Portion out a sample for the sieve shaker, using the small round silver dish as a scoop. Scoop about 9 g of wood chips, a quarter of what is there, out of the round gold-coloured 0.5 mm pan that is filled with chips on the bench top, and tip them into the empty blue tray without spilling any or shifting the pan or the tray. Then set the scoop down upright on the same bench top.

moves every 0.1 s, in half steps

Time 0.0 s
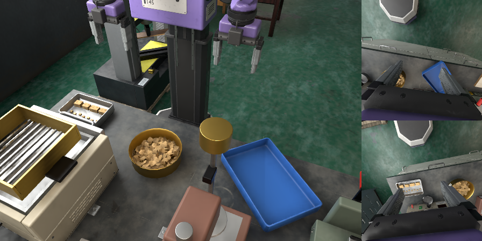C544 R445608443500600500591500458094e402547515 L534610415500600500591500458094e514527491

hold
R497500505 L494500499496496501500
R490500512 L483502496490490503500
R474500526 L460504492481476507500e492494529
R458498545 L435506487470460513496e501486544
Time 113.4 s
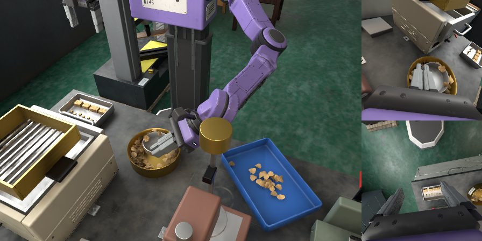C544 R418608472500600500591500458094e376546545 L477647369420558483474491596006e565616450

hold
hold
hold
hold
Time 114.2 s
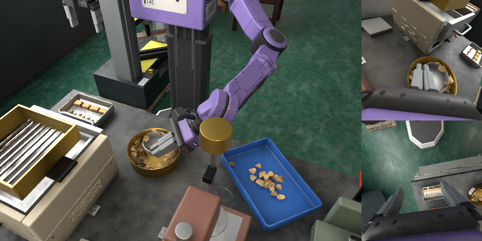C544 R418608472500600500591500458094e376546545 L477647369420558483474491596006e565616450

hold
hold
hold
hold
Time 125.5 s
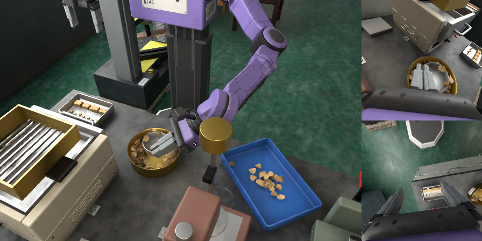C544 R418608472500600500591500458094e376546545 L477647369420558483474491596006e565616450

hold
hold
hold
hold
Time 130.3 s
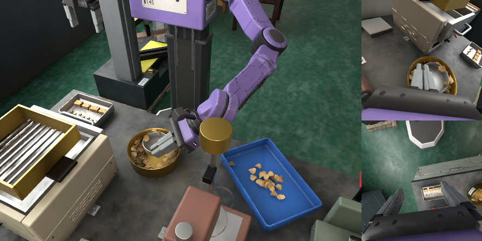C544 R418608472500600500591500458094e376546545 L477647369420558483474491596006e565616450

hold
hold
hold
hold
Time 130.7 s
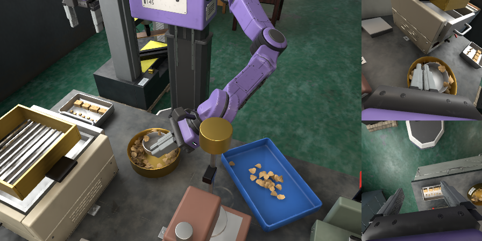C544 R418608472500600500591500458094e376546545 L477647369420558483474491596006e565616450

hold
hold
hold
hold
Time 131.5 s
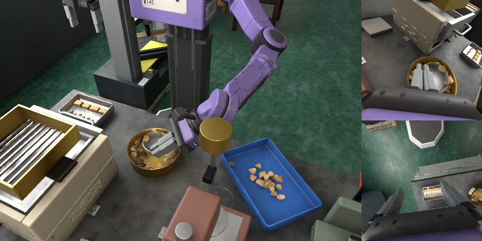C544 R418608472500600500591500458094e376546545 L477647369420558483474491596006e565616450

hold
hold
hold
hold
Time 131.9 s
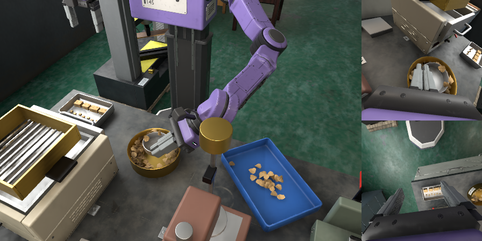C544 R418608472500600500591500458094e376546545 L477647369420558483474491596006e565616450

hold
hold
hold
hold
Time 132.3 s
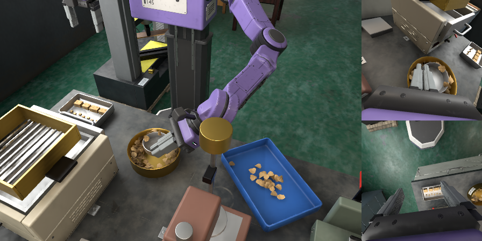C544 R418608472500600500591500458094e376546545 L477647369420558483474491596006e565616450

hold
hold
hold
hold
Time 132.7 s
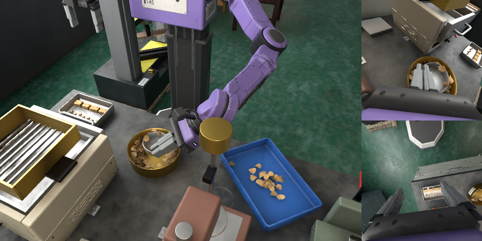C544 R418608472500600500591500458094e376546545 L477647369420558483474491596006e565616450

hold
hold
hold
hold
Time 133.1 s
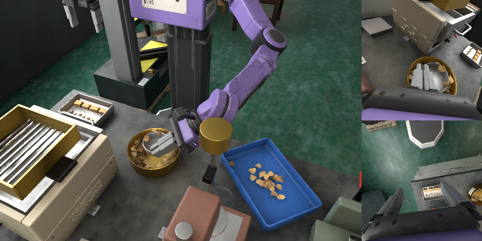C544 R418608472500600500591500458094e376546545 L477647369420558483474491596006e565616450

L502498500
L510498499501498496500
L524496496501496494500
L544494494501490494500
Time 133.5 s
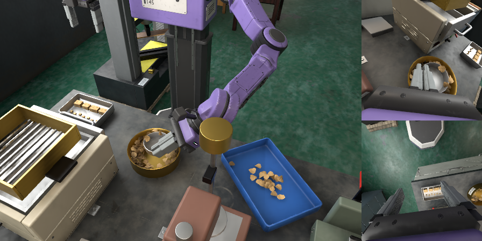C544 R418608472500600500591500458094e376546545 L478647369421559483473491596006e566615450

L565492490499488496500e548476513
L591490485500484498500e564470523
L610488480498482498504
L628490475497482494500
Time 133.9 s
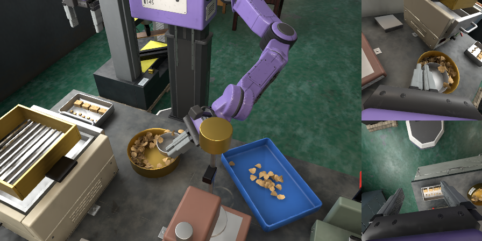C544 R417608472500600500591500458094e376546545 L488646367424560478467492594006e574611452

L639492469495482491500
L651494466494484487500
L656494463494484485500
L660496462493486483500
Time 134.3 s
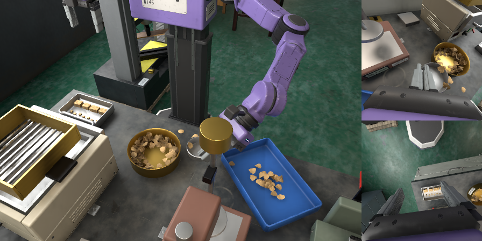C544 R418608472500600500591500458094e376546545 L509645362429563469458497590006e583607457

L662496460493486483500
L662496460493486483500
L660494460493486481500
L652494463493488477500
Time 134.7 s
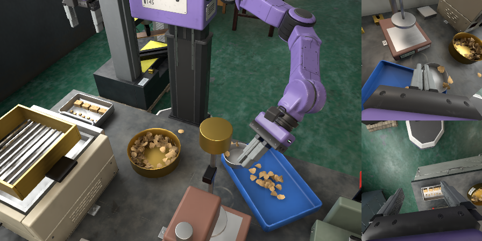C544 R418608472500600500591500458094e376546545 L537644355438568461450505587006e587603459

L639492467490490471500
L611488473486494460500
L580486478482500446500
L545484487478506431500e514480510
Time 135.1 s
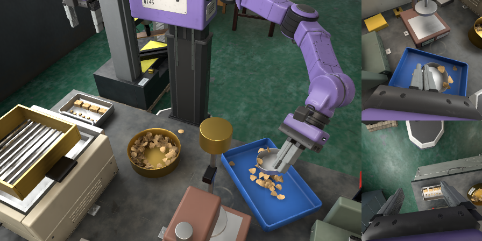C544 R418608472500600500591500458094e376546545 L555643351451574455449517584006e589600459

L517482493474510419500e514484512
L498482498469512414500
L490484499464512410500
L484490502462514411500
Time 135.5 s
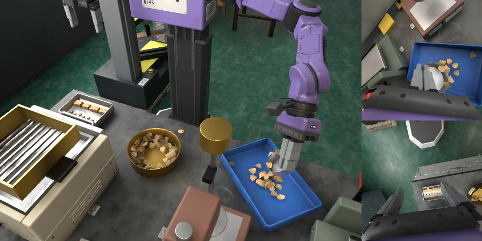C544 R418608472500600500591500458094e376546545 L559641350481582445466547582006e591598461

L480496503462514411500
L477502506463516413500
L473506508463518413500
L471506508465518414500
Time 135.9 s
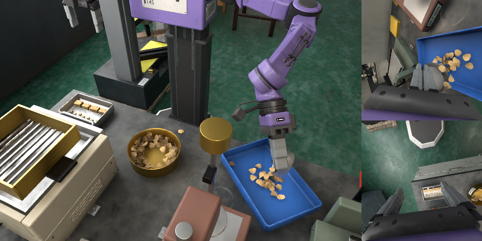C544 R418608472500600500591500458094e376546545 L556641350513570430501570571006e591597461

L469504511467518414500e480524485
L468500513473514415500
L468498513477508416500
L473490510488500419500
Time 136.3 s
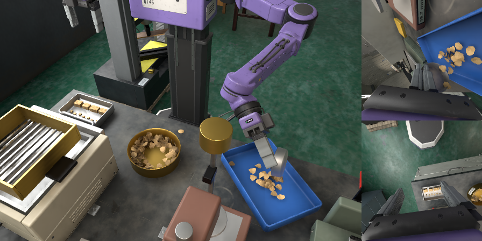C544 R418608472500600500591500458094e376546545 L551641352535544417545570556006e587601459

L479484505496490420500
L484476502504480420500
L488472502507470424500
L492472501508466430500
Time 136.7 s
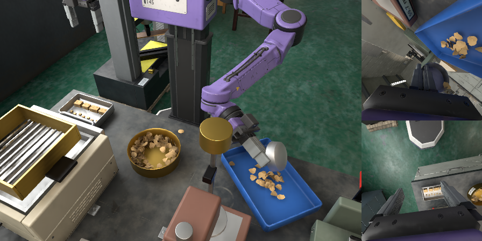C544 R418608472500600500591500458094e376546545 L548639353555524420566547559006e577602452

L494474503507466438500
L496478503505472453500
L498482502503478467500
L500488502501486480500
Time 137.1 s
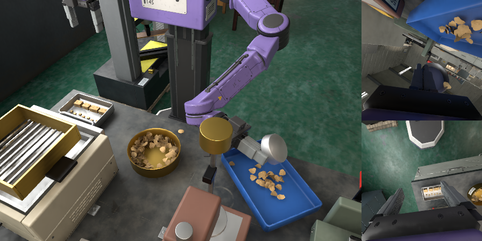C544 R417608472500600500591500458094e376546545 L548635353572507431566526571006e565602446

hold
hold
L500500500
hold
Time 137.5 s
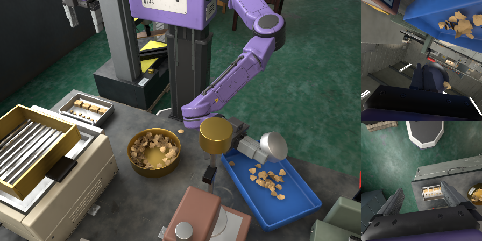C544 R418608472500600500591500458094e376546545 L548635353574504433564523573006e562602445

hold
hold
L500500500502506514500
L500498500502512528500e541502514
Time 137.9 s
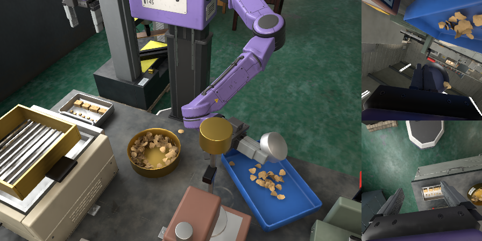C544 R418608472500600500591500458094e376546545 L548635353574505433565523573006e563602445

L498494500501522550500
L496488503500528567500
L497482505498532581500
L497480505502530593500
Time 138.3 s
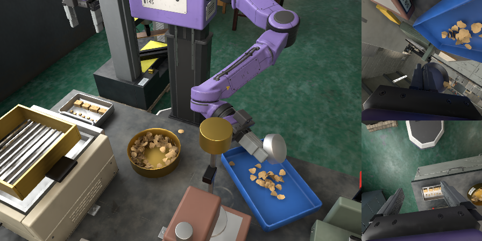C544 R418608472500600500591500458094e376546545 L547634353563523426564538566006e575601450

L501482504510522598500
L498484502523514598500
L482490505531512584500
L459494508533514570500
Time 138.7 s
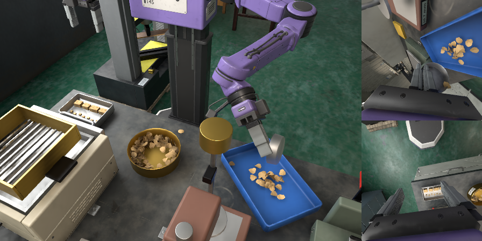C544 R418608472500600500591500458094e376546545 L547632354532556424542563565006e586597457

L420500518523524545500e505502503
L389504529514530524500
L360508537501538506500
L345506543493542497500
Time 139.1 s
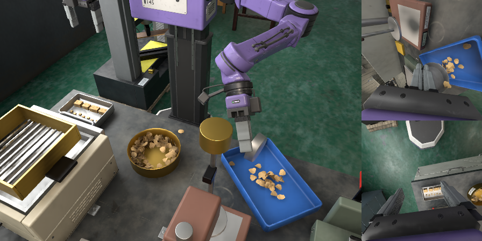C544 R418608472500600500591500458094e376546545 L533632357510568427540564566006e586597457

L337508546489544494500
L337508548487544492500e462518475
L337510548487544492500e453524473
L341512548487542492500
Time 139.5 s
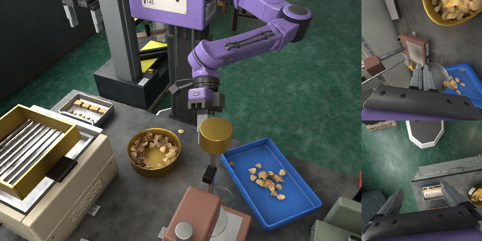C544 R418608472500600500591500458094e376546545 L511633364497564423554566553006e581600453

L347514547485542494500
L353516546485540496500
L363522545486538498500
L373526541488536498500e453528483
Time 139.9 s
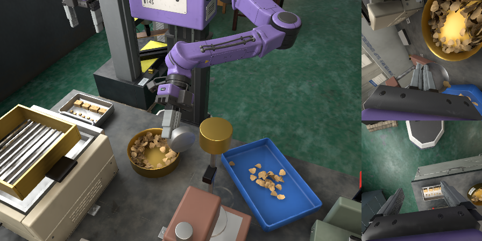C544 R418608472500600500591500458094e376546545 L485636372480558421567567532006e573603449

L390534538490530501500e458534488
L410542534492526503500
L437550527495518509500
L463554522498512510500
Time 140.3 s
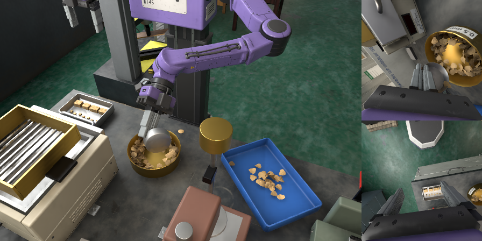C544 R417608472500600500591500458094e376546545 L470642377468554422570569519006e566608448

L482548515499506510500
L493538509501504508500
L499524506501502506500
hold
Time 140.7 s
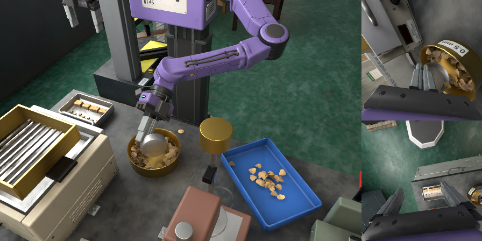C544 R418608472500600500591500458094e376546545 L467649379463552423567572517006e567611449

hold
hold
hold
hold
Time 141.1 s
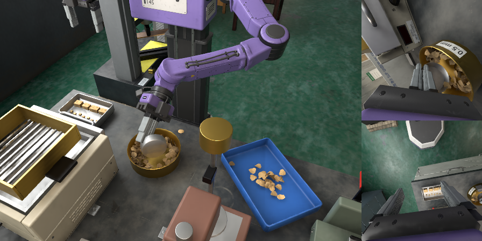C544 R418608472500600500591500458094e376546545 L467649380462552423566573517006e567611449

L500504500
L501508504498498502500
L500510512502498512500
L497508521504500524500
